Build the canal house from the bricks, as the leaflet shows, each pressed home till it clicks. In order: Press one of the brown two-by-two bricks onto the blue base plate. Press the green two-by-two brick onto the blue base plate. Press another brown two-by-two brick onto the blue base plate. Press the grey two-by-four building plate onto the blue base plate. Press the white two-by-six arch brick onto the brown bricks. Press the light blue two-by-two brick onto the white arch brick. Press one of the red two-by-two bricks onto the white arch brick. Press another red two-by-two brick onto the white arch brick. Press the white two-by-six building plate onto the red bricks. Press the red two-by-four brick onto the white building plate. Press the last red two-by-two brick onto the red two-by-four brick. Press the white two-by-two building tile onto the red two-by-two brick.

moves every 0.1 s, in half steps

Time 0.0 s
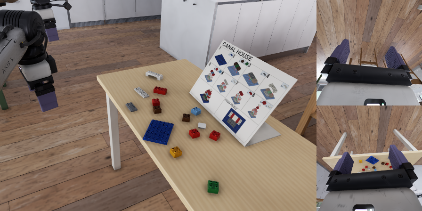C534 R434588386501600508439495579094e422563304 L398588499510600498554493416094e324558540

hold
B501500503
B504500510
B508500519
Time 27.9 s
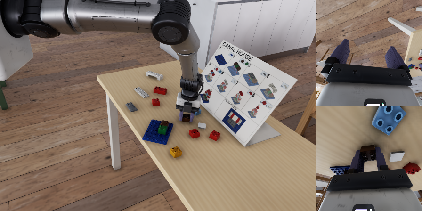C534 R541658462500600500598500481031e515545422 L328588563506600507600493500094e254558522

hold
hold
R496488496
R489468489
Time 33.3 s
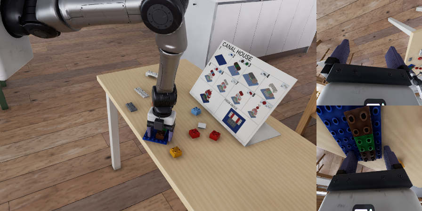C534 R513657431500600501596500473071e510533406 L328588563506600507600493500094e254558522

R498496500
R496474504500502498500
R491452513502508498500
R474452537506518494500
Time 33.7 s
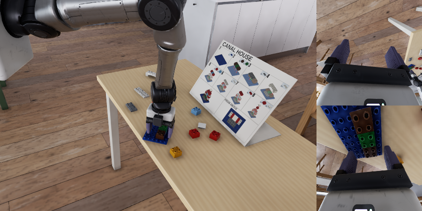C534 R512652432501600501596499471071e508529403 L328588563506600507600493500094e254558522

R455466560508528492500e481514447
R444488573512532491500
R446502573512534491500
R450508571512534491500
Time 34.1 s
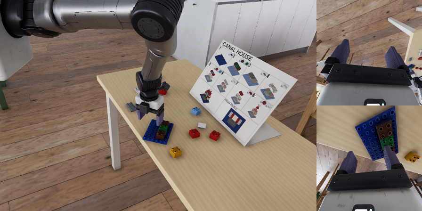C534 R502648446508599507587496451071e506536395 L327588563506600507600494500094e254559522

R454508569514534491500
R451510567516534491500
R451510565516534493500e525544557
R452510569516534493500e534534582
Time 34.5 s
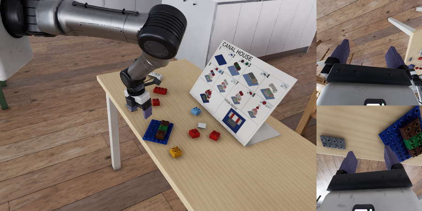C534 R492650461517598514572497430071e510547402 L327588563506600507600494500094e254558522

R452510569516532493500e532530604
R452510569516530495500e526530615
R453512563514526497500e520526615
R461512552510520497500
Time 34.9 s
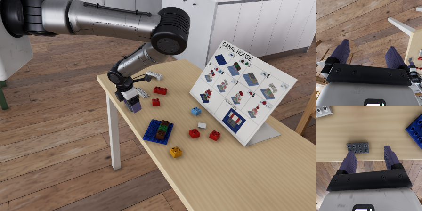C534 R482652475525595520555503416071e516553425 L328588563506600507600494500094e254558522

R470512540508514500500
R485510521504508500500
hold
R500500498
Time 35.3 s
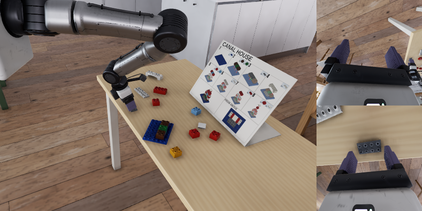C534 R478654480527594521549505413071e516557435 L328588563506600507600494500094e254558522

hold
hold
hold
hold
R502504502492500508500
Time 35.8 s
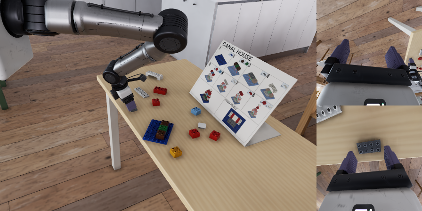C534 R478654480527594521549505413071e516557435 L328588563506600507600493500094e254558522

R504510504485500519500
R506510504481500525500
R504510504479500525500
R502510504481500523500
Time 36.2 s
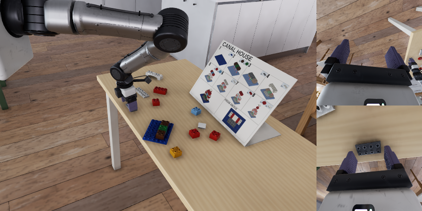C534 R479655481514598511549503413071e516556433 L328588563506600507600493500094e254558522

R502510504485500521500
R502510502489500515500
R502510500492500508500
R500508502
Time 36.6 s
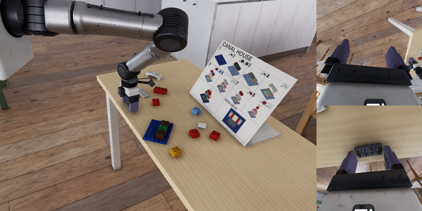C534 R479658481501600501548500413071e516556434 L328588563506600507600493500094e254558522

hold
hold
R500500498
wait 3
R500500500500500500460
R500500500500500500460
R500500500500500500460
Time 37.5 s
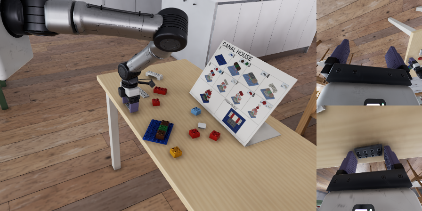C534 R479658481500600500548500413071e516556435 L328588563506600507600493500094e254558522

hold
hold
R500500500500500500460
R500500500500500500460
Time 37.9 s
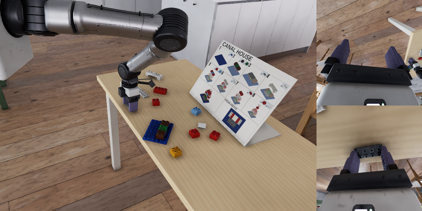C534 R479658481500600500548500413057e516556435 L328588563506600507600493500094e254558522

R500500500500500500490
R504490494500502500490
R513470481500506500490
R524462465500514500500
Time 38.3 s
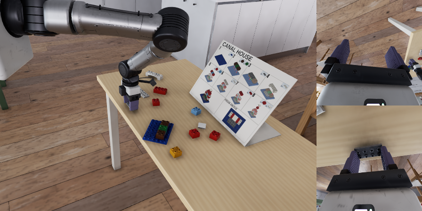C534 R481654479500600500546500411056e516554431 L327588563506600507600493500094e254558522

R535470448500526500500
R541484440500536500500
R541490440500538500500
R539494444500538500500
